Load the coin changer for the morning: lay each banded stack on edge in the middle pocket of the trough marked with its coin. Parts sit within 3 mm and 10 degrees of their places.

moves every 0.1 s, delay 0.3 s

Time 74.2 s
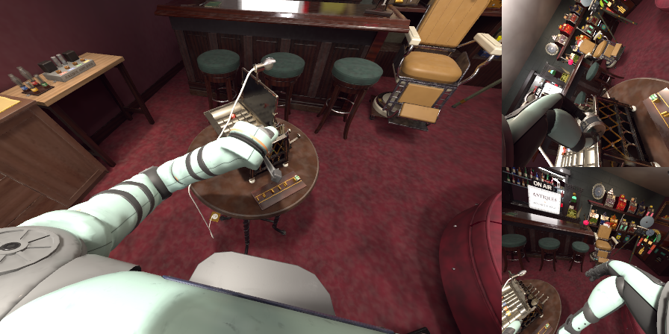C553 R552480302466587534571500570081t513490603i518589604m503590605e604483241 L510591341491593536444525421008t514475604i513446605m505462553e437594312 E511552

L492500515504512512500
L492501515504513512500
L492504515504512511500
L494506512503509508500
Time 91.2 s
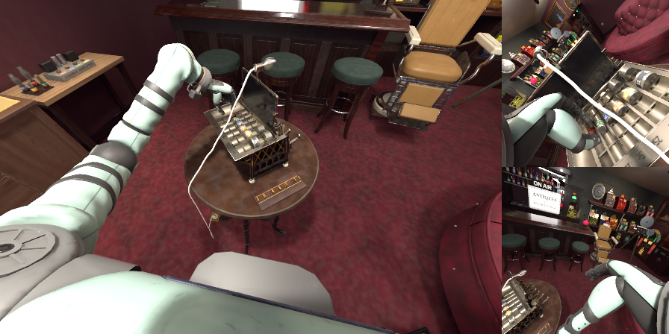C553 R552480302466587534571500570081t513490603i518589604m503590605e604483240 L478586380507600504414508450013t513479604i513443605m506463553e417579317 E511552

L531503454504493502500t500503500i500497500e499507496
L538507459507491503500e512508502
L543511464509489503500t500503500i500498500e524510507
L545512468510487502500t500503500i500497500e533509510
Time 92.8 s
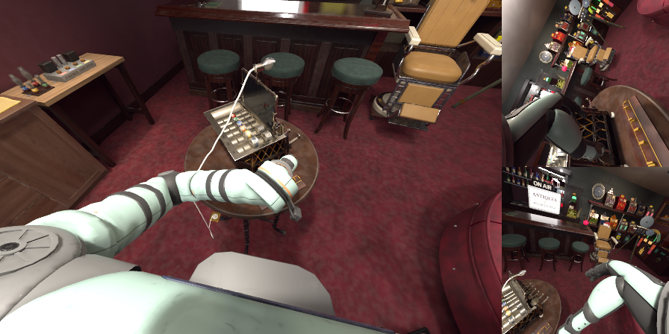C553 R552480302466587535571500570081t513490603i518589604m503590605e604483241 L521601325489592538439523424032t512491604i513430605m506463563e447598310 E511552

hold
hold
L498499499
hold
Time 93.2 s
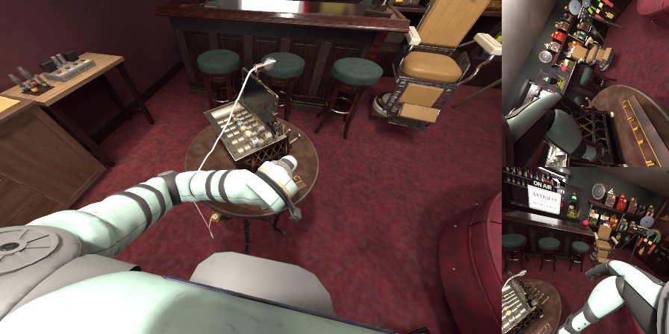C553 R552480302466587534571500570081t513490603i518589604m503590605e604483241 L521601325489592537439523424032t512492604i513430605m506463563e447598310 E511552

hold
hold
hold
L494493505498502500500t500499500i500501500
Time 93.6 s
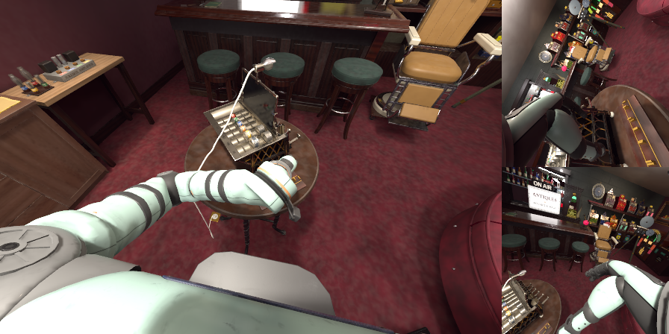C553 R552480302466587535571500570081t513490603i518589604m503590605e604483241 L521601325489592537439523424032t512492604i513430605m506463563e447598310 E511552

L488488513496504499500t500497500i500503500
L480482521494507498500t500495500i500504500m500500499
L472478527492509498500t500498500i500502500m499500500
L466476530491511497500t500498500i500503500
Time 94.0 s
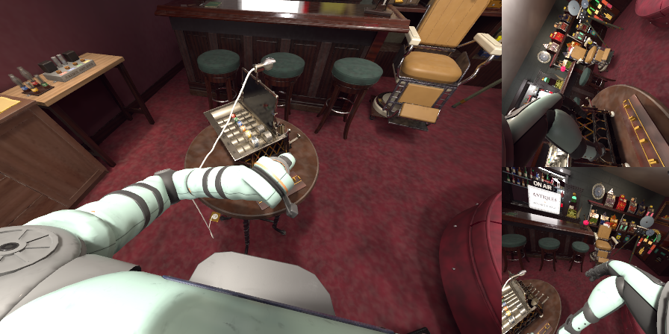C553 R552480302466587535571500570081t513490603i518589604m503590605e604483241 L519600327490593535437522425032t512491604i513430605m506463563e445597311 E511552

L462477531491511497500t500494500i500507500m500500498
L459479529492510498500t501500500i500501500m501500500
L458482527492509498500t500495500i500504500m500500499
L458484527493509498500t500499500i500499500m500500501
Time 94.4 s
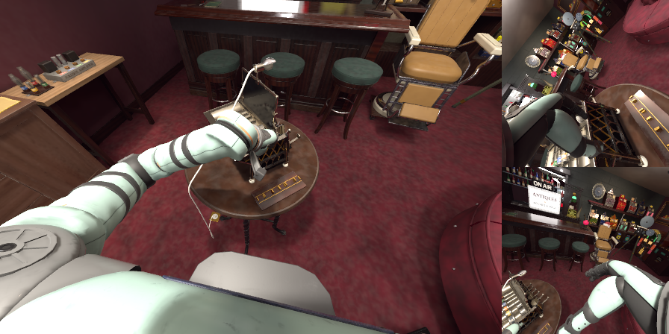C553 R552480302466587534571500570081t513490603i518589604m503590605e604483241 L507591338498597524428515433027t513488604i513434605m505463562e429588316 E511552

L459487529493509498500t500501500e473492490
L462490533494508498500t500501500i500499500e484494494
L467493538495506499500e494494499
L474496543497504500500e505494506
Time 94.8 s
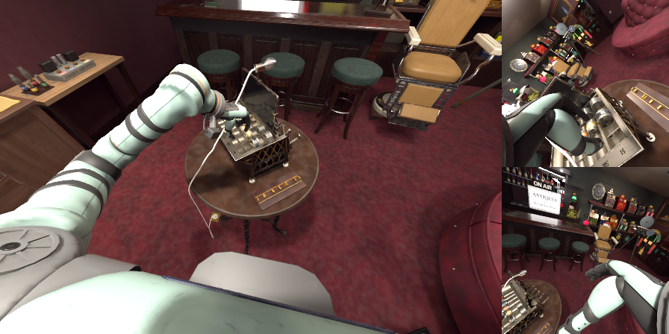C553 R552480302466587535571500570081t513490603i518589604m503590605e604483241 L489584351504599513419510442021t513484605i513437605m505463562e410580313 E511552

L482500545498503500500
L496508543
L510514538500501501500
L522519527
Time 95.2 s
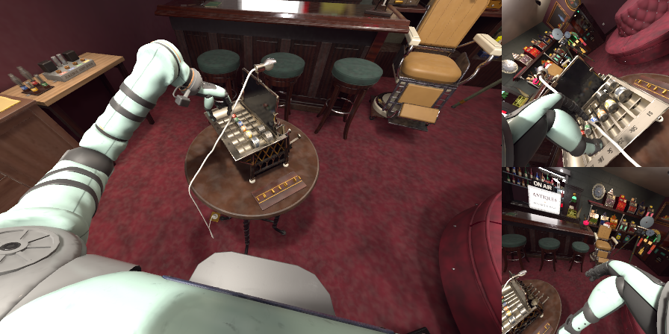C553 R552480302466587534571500570081t513490603i518589604m503590605e604483241 L476582369507600504414508449023t513486605i513436605m505463562e407577312 E511552

L528522516
L522522508
L513521503
L506518500
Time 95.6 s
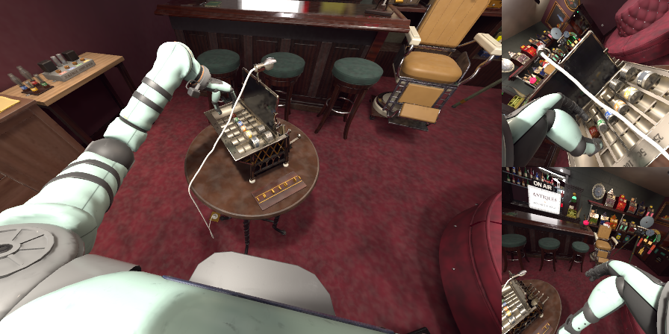C553 R552480302466587534571500570081t513490603i518589604m503590605e604483240 L481589383507600502413508450023t513486605i513436605m505463562e418577318 E511552

L502513499
hold
hold
hold
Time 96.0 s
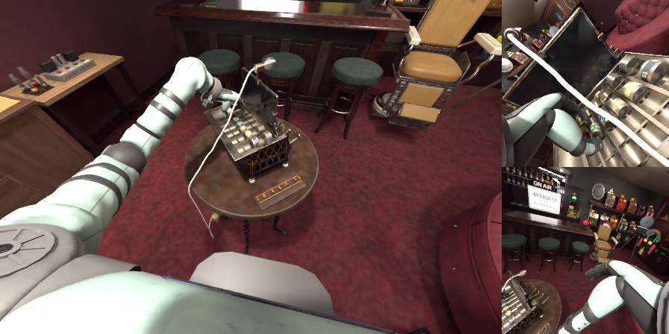C553 R552480302466587534571500570081t513490603i518589604m503590605e604483240 L485598386507600503414507450023t513486605i513436605m505463562e423581318 E511552

hold
L500499498
L500499499
L502499500
L505499500
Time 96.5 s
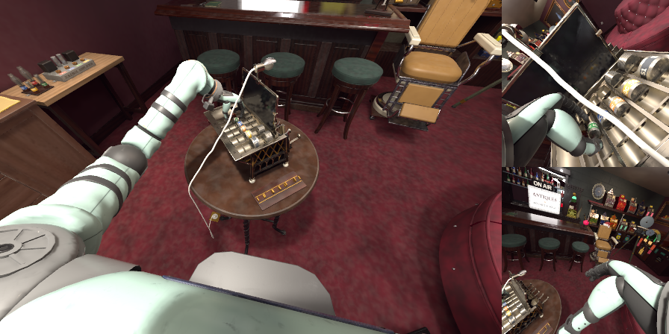C553 R552480302466587534571500570081t513490603i518589604m503590605e604483241 L486599386506600504414507450023t513486605i513436605m505463562e424581318 E511552

L505499500
L503498501
L502498501
L502498500
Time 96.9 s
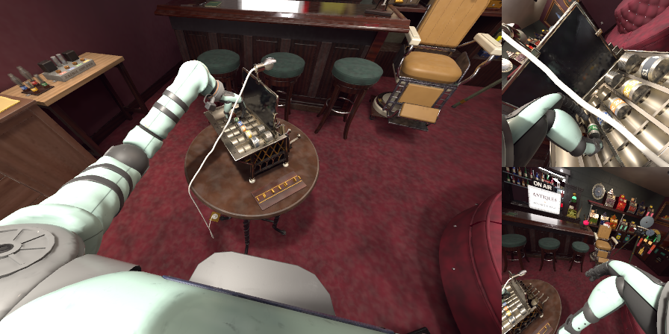C553 R552480302466587534571500570081t513490603i518589604m503590605e604483241 L487599386506600503414507450023t513486605i513436605m505463562e425581318 E511552

hold
hold
L498498497
L496498496
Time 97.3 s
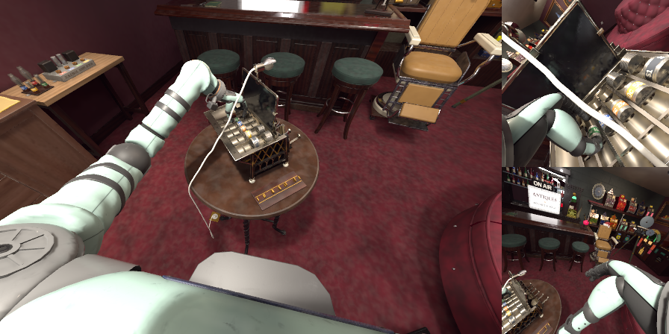C553 R552480302466587534571500570081t513490603i518589604m503590605e604483240 L488599387506600503414507450023t513486605i513436605m505463562e426581319 E511552

hold
hold
hold
hold
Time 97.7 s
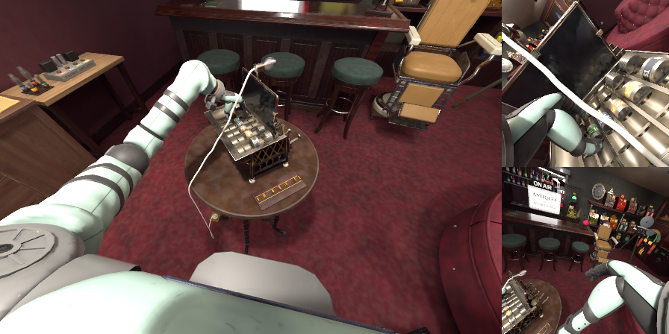C553 R552480302466587534571500570081t513490603i518589604m503590605e604483240 L487599386506600504414507450023t513486605i513436605m505463562e425581318 E511552

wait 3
L499490498
L496481496
L487475493
L478472488
L473472478e474495492
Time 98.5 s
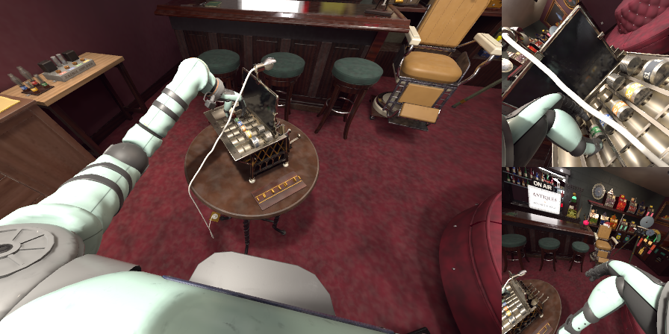C553 R552480302466587534571500570081t513490603i518589604m503590605e604483240 L487596386506600504414507450023t513486605i513436605m505463562e425581318 E511552

L474474467500499500500
L488482457501499500500
L506491451501498500500
L521498450503496501500e489506491
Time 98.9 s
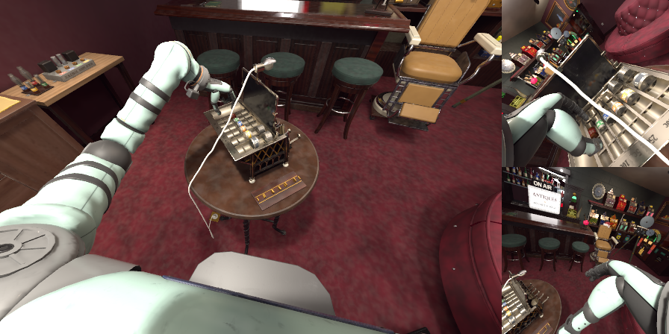C553 R552480302466587534571500570081t513490603i518589604m503590605e604483240 L479586380506600504414508450023t513486605i513436605m505463562e416577317 E511552

L531502453505493502500i500499500e500508496
L539507459507490502500e512508503
L543510465509488503500t500501500i500498500e524508509
L545513468510488503500i500499500e535510512
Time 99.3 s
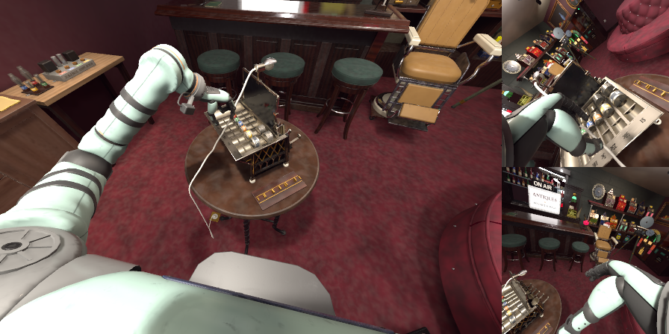C553 R552479302466587534571500570081t513490603i518589604m503590605e605483241 L481582359505599510417509446023t513486605i513436605m505463562e406578312 E511552

L544514468510488502500t500503500i500498500e543511512
L542516467509489502500i500498500e548514508
L539519466508490502500t500503500i500498500
L535520466507492501500t500503500i500497500
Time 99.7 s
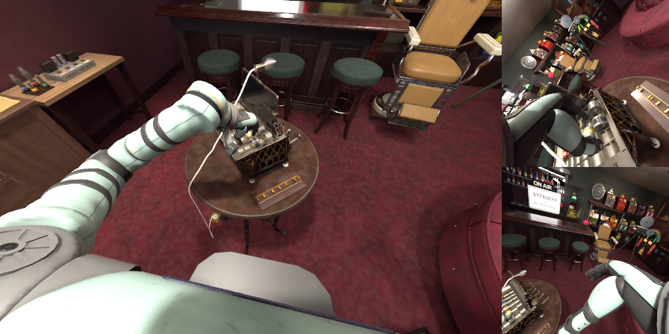C553 R552480302466587534571500570081t513490603i518589604m503590605e604483241 L499588345497597524427514433024t513486605i513435605m505463562e416582315 E511552

L530521467506494501500
L521517474504496501500t500503500i500497500
L513511483502498500500
L505506491
